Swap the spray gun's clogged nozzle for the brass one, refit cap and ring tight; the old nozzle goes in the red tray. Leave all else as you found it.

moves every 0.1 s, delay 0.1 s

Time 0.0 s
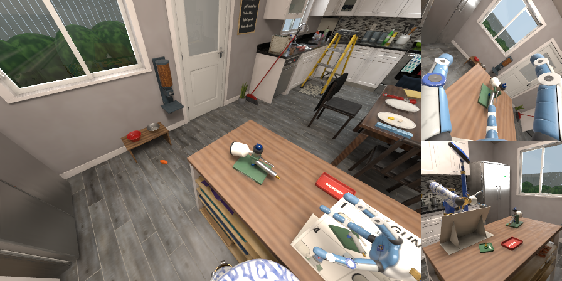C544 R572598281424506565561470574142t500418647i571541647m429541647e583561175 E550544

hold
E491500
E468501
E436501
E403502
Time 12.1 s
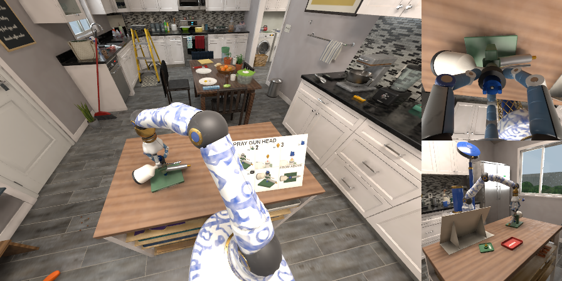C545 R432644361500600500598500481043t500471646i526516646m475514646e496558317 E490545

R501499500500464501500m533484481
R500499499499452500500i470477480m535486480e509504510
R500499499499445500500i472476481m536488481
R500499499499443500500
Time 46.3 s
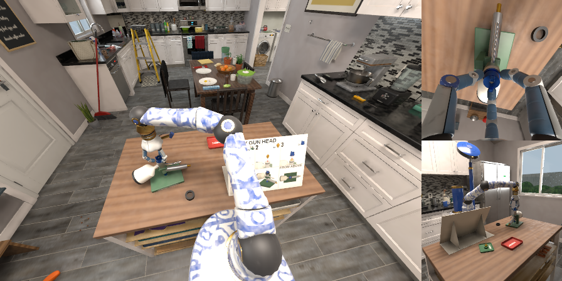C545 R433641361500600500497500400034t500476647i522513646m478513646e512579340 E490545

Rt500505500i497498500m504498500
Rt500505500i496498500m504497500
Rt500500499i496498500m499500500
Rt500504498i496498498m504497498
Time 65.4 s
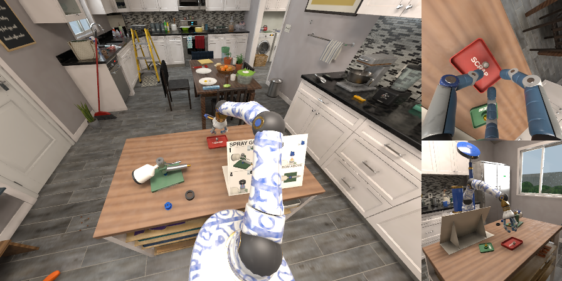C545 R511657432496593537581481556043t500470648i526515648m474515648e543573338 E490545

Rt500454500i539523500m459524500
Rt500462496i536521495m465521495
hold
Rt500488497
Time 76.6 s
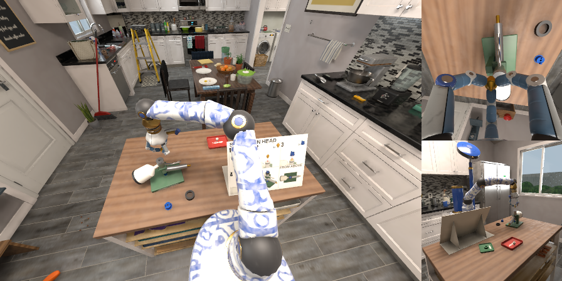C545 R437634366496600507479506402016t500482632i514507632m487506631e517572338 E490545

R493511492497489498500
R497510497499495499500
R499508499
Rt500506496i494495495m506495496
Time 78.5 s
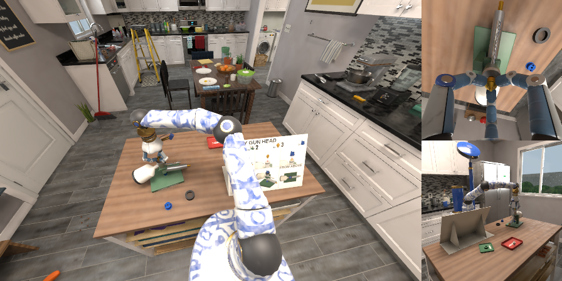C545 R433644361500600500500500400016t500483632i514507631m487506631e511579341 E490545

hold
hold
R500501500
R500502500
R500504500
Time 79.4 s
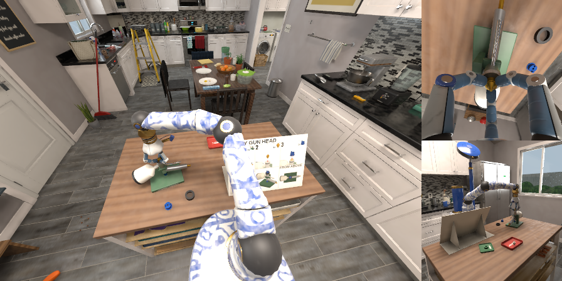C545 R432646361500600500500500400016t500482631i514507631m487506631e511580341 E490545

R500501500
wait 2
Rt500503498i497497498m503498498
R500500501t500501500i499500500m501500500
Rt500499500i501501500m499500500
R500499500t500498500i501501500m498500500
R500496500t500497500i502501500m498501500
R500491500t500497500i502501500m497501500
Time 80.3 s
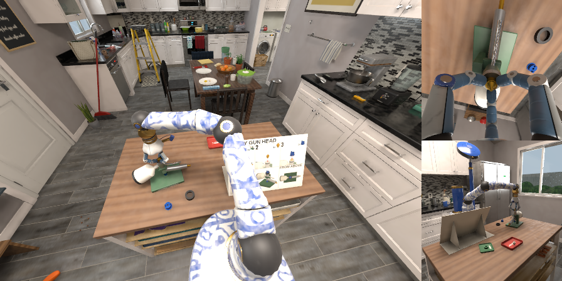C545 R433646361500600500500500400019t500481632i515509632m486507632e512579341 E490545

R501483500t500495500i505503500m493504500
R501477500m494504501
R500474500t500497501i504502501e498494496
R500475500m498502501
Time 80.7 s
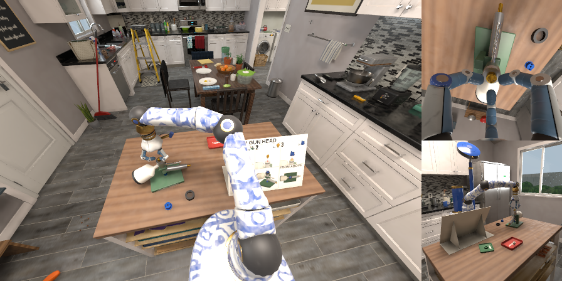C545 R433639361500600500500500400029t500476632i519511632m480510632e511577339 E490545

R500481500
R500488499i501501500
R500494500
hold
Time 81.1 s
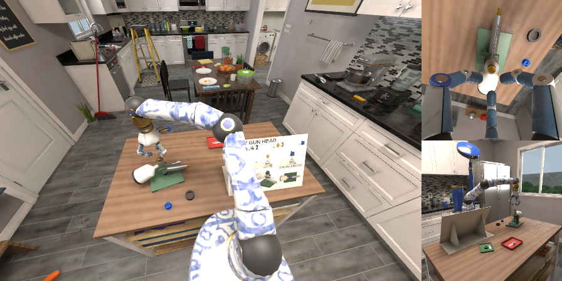C545 R433631361500600500500500400033t500475633i521512633m479512633e511575338 E490545

hold
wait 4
Rt500498502i502501502m498502502
Rt500487509i512507510m487508510
Rt500468515i530517516m470518515
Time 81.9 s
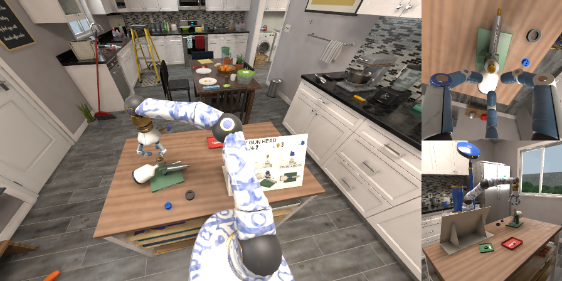C545 R433631361500600500500500400037t500473634i523513634m477513634e511575338 E490545

Rt500456512i540523512m460523512
Rt500461505i536521504m465520504
Rt500475498i522513498m478513498
Rt500488498
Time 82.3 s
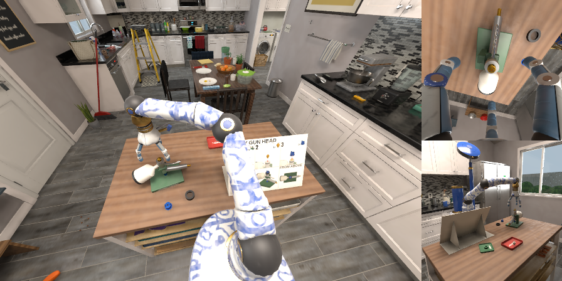C545 R433631361500600500500500400139t500423648i568539648m433539648e511575338 E490545

Rm496502499
hold
R500499497501500501500t500510500i496497500m505497500
R502498492503500504500t500513500i491495500m510494500
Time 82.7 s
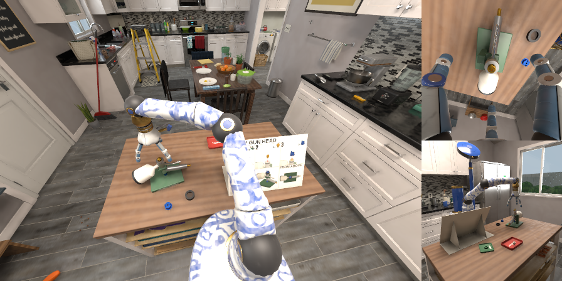C545 R433631361500600500500500400142t500418647i571541647m429541647e511575338 E490545

R506497483507500509500i490494500m509495500
R510495473511500515500t500507499i491495499m509495499
R512496465513501518500t500505499i491495499m509495499e554471482
R513500459514501519500t500505500i490495500m509495500e552472476
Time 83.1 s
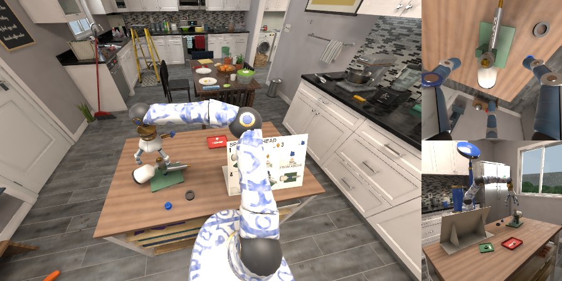C545 R435629351480597517497516401115t500434647i557533647m443533647e528564332 E490545

R513509458511500517500t500506500i489494500m510494500
R513519460507499513500t500507500i489494500m511494500
R511528465502499508500t500507500i490494500m510494500
R509534469498500503500t500508500i490494500m510494500
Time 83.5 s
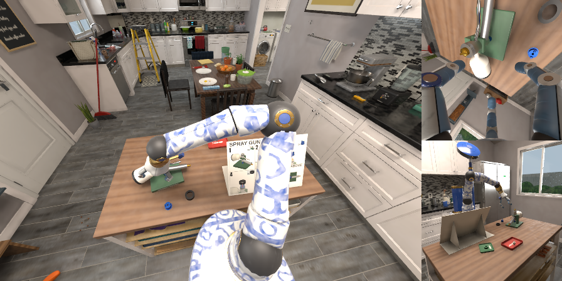C545 R440637334462588529493528404091t500442647i544526646m456526647e540555322 E490545

R507538474495500498500t500508500i490494500m510494500
R505541478491500492500t500508500i490494500m510494500e478511516
R504542483488500485500t500508500i490494500m510494500e469522526
R502544488486500480500t500511500i495497500m509495500e460531531
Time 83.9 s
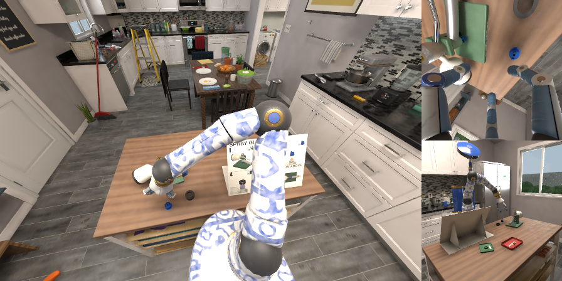C545 R442652325469593521494520402070t500450647i534520647m466520647e535556324 E490545

R501542490486500479500t500512500i496497500m505497500e459535529
R501536492489501482500t500512500i497498500m503498500e464533522
R501526495493500488500t500501500m502499500e474524513
R500515498496500493500t500503499i492496498m508496498
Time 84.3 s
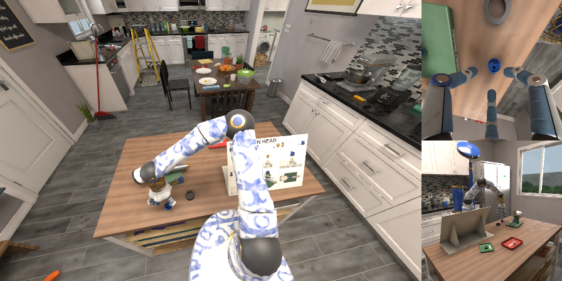C545 R444669320496600502497502400051t500464647i528516647m472516647e519570336 E490545

R500507500t500505500i499500500m501500500
Rt500505499i497498499m503498499
R501500500t500501500i503501501m497502501
Rt500501501
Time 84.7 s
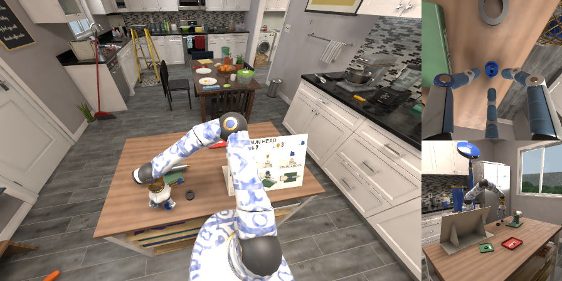C545 R444672320500600500497500400043t500468646i525514646m476514646e514574338 E490545

Rt500501501
Ri501501500
Rm499500500
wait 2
R500504500t500501500i499500500m501499500
R499509500
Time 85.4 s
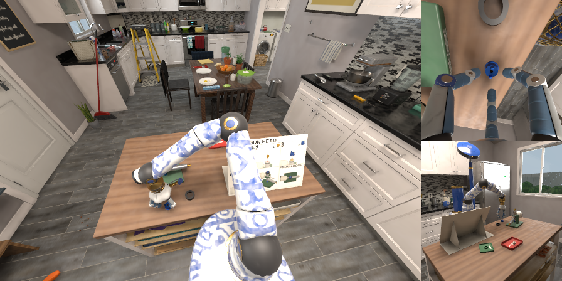C545 R444673320500600500497500400046t500469647i527516646m473516647e514574338 E490545

R499514499
R500517499
R500518500
R500516500
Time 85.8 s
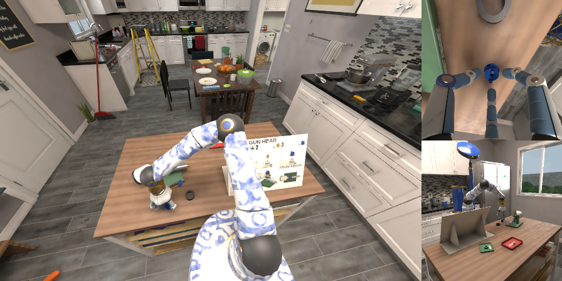C545 R444679320500600500496500400044t500470647i526515646m474515647e512577340 E490545

R500510500
R500505499
hold
hold
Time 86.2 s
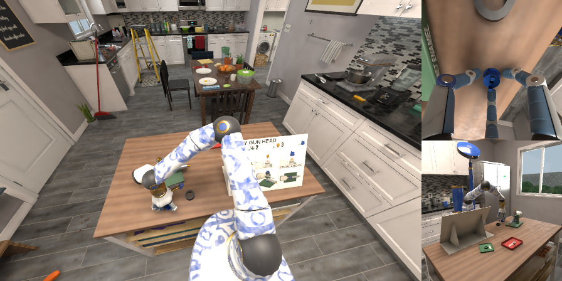C545 R443683320500600500496500400044t500470647i526515646m474515647e510579340 E490545

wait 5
Rt500506500i496498500m504498500
hold
Rt500506500i496497500m505497500
Rt500506500i496497500m505497500
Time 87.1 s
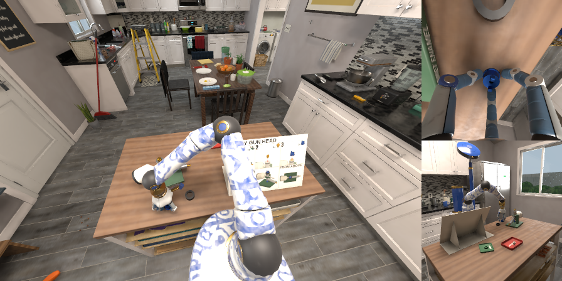C545 R443683320500600500496500400036t500475647i523514646m477513647e510579340 E490545

Rt500506500i496497500m505497500
Rt500506500i496498500m505497500
Rt500501500i496498500m502499500
Rt500504498i496498498m505497498
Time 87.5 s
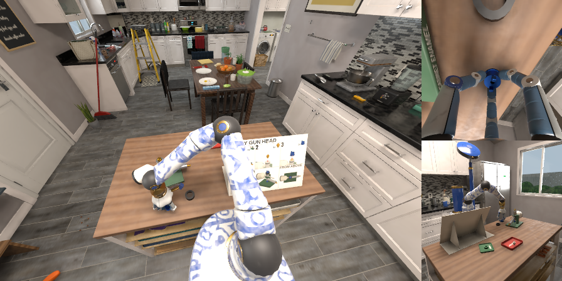C545 R443683320500600500496500400027t500480648i520512647m481511647e510579340 E490545

Rt500509495i490494495m511493494
Rt500514493i485491491m517490490
Ri484491492
R500498500i485491492
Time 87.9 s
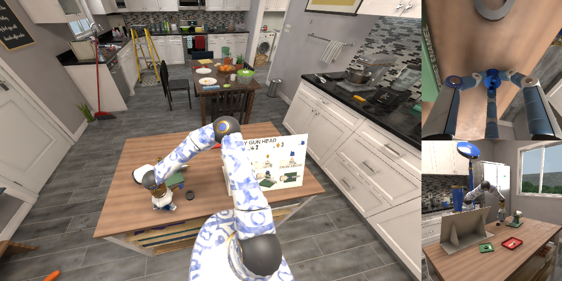C545 R443683320500600500496500400024t500481646i518511646m483510646e510579340 E490545

R500495500
R501492500
R501488501500500501500e507496499
R500483501502500503500e511491497
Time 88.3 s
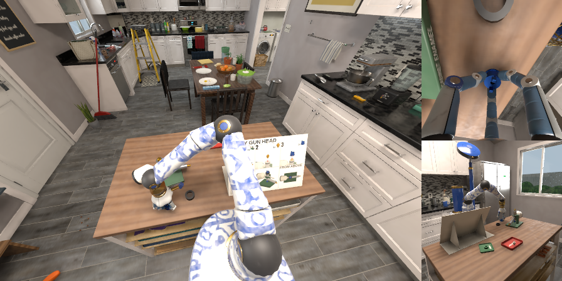C545 R444680320499600500497500400024t500481646i518511646m483510646e512577340 E490545

R500475503505500508500
R499465505509500515500
R499457508512500519500
R499451511514500521500e542460469
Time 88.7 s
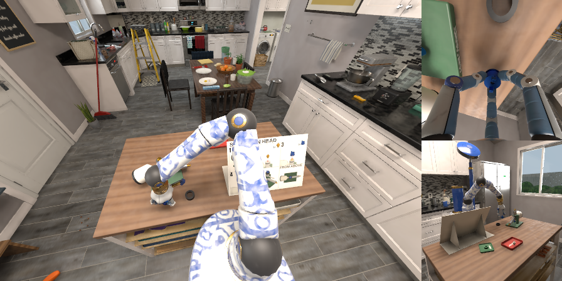C545 R443665323480597513495512401024t500481646i518511646m483510646e523564332 E490545

R498448514512499518500
R497448519509499513500
R494449524506500507500
R492450527504501502500e518500497
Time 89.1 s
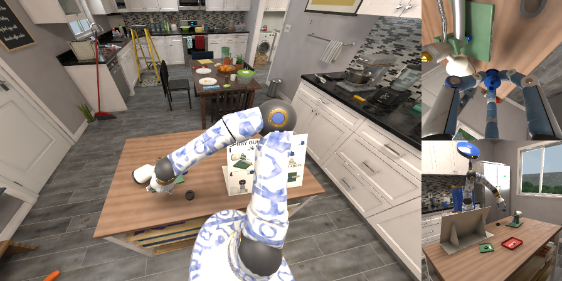C545 R441643331462588527492526404024t500481646i518511646m483510646e539554321 E490545

R490455532500501496500
R489464538495500491500
R487477542490500485500
R486491546486500480500e450529530
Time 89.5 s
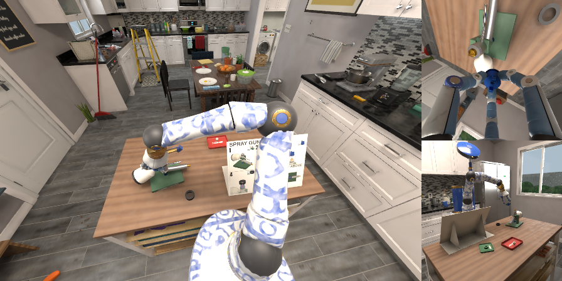C545 R437627346473594521495520402024t500481646i518511646m483510646e534559327 E490545

R486502542485500479500e442534528
R489510534487500482500
R493511522491500487500
R496510511495500493500
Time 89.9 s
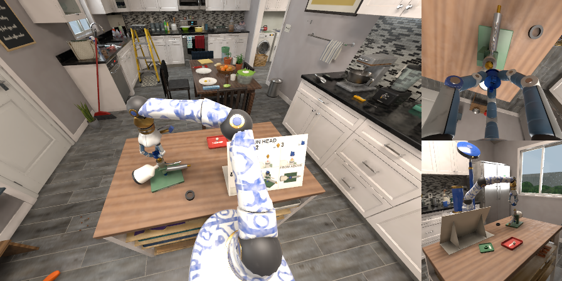C545 R433629361497600501498501400024t500481646i518511646m483510646e513572336 E490545

R499507504
hold
hold
hold
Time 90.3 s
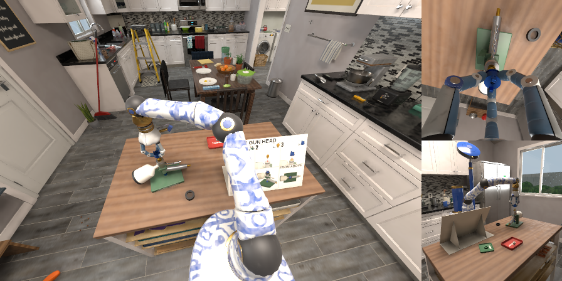C545 R433631362499600500498500400024t500481646i518511646m483510646e511574337 E490545

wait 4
R500502500
R500505500
R499508500
R499511501
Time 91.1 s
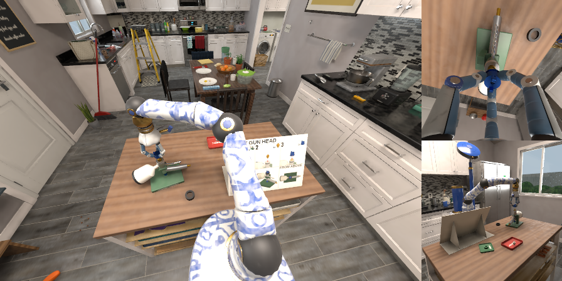C545 R433632362500600500498500400024t500481646i518511646m483510646e511574337 E490545

R500512501
R501512501
R500510500
R500507500
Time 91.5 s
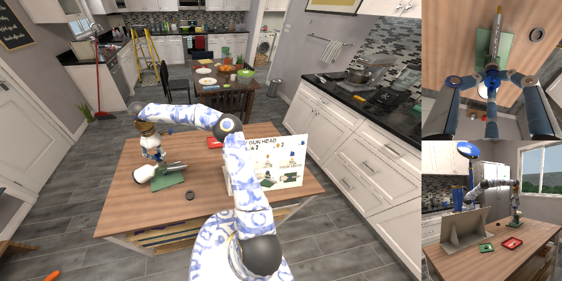C545 R433638362500600500498500400024t500481646i518511646m483510646e511576339 E490545

R500504500
R500502500
hold
hold
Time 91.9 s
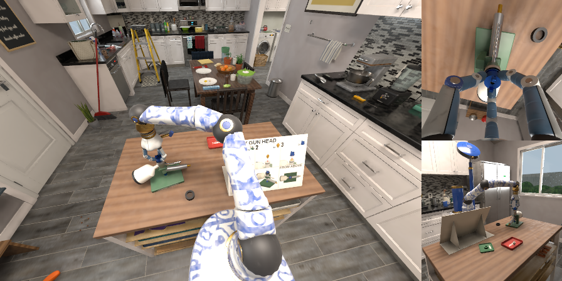C545 R433640362500600500498500400024t500481646i518511646m483510646e511576339 E490545

hold
R500500500
R500501500
R500503500
R500504500
R500503500
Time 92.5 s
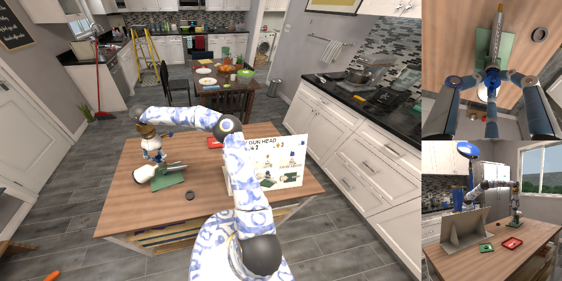C545 R433641362500600500498500400024t500481646i518511646m483510646e511577339 E490545

R501502500
hold
hold
R500501500500500499500
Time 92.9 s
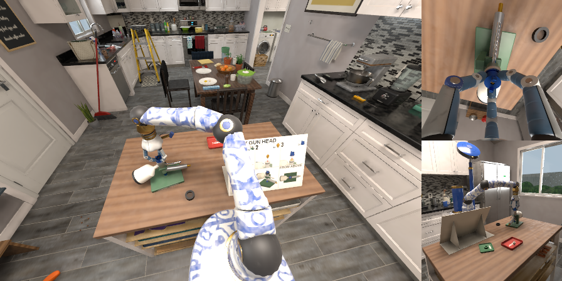C545 R433641362499600500498500400024t500482646i518511646m483510646e511577339 E490545

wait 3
Rt500506498i492495497m508495497
R501500500t500499500i499500500m501500500
Ri501500500m499500500
R500500500t500499500i501501500m499501500
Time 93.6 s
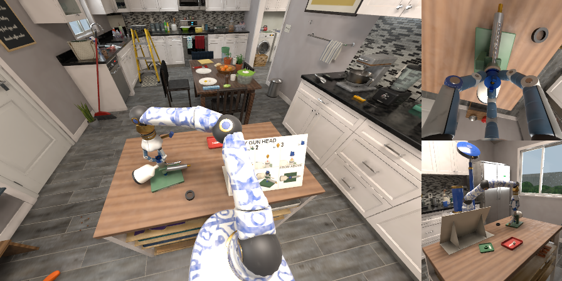C545 R433641362500600500498500400026t500480647i519511646m482511647e511577339 E490545

R500498500t500498500i502501500m499501500
R500494500t500498500i502501500m498501500
R500489500t500490500i507504500m493504500
R501484499t500486500i512507500m488507500
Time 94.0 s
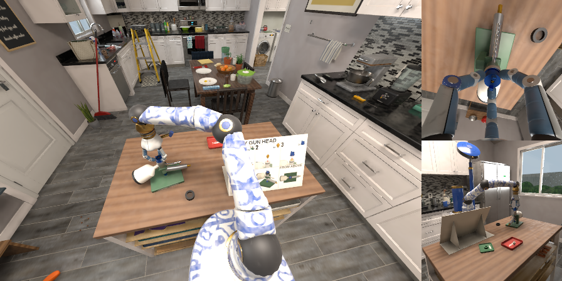C545 R433639362500600500498500400034t500476647i523513646m479513647e511576338 E490545

R505481496503500503500t500485500i512507500m488507500e513490497
R511481492506500507500t500491500i507504500
R523483484512500512500
R533487476517499517500m498501500
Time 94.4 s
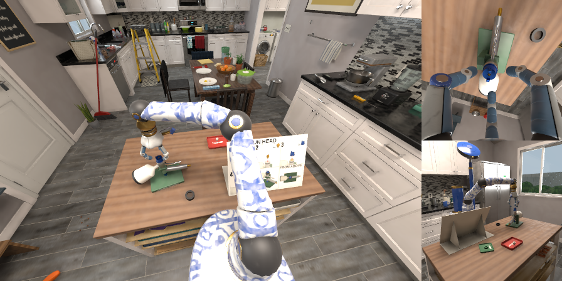C545 R437631358490599510497510401061t500461647i533519647m467519647e524567334 E490545

R541496469518499518500e576464462
R543508466516499516500e568473458
R539522468509499509500
R536533472501499502500
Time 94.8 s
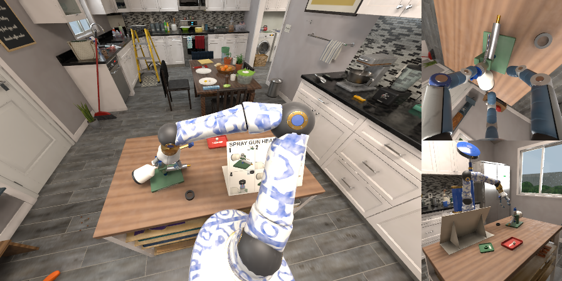C545 R454634346470589533494533406061t500461647i533519647m466520647e550554318 E490545

R530542478494499495500
R526547481489499489500
R520551485486499485500
R515551489483500483500e476525537
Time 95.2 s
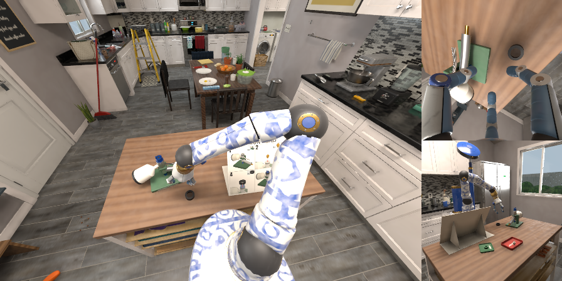C545 R466654337481596520499521402061t500461647i533519647m466520647e550557322 E490545

R510546493484500485500e475531538
R507539495487499487500e478528531
R504526496492499492500
R502514499497500496500
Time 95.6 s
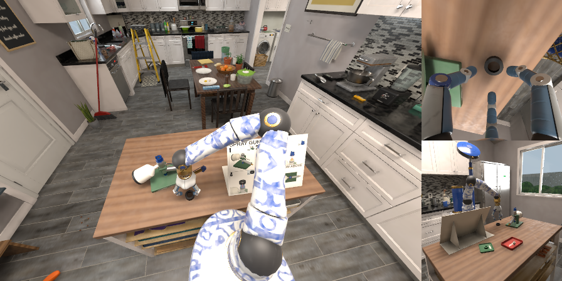C545 R469670334498600501501502400061t500461647i533519647m466520647e543567333 E490545

R501505500
hold
R500500500500500500500
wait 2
R500499500
